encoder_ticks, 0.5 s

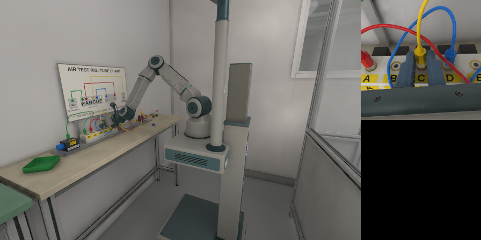R joints 16 48 42 122 24 -57 141, 657 153 80, 91 8 -42, 9 -100 0, 15. Torso joints 469. Base. Camera -229 847 376, 42 -87 -25, -90 -43 -1
2230,2600,2530,3437,2327,1400,3651,15,469,0,0,2048

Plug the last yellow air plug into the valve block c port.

2224,2630,2520,3428,2308,1385,3655,0,468,0,0,2048
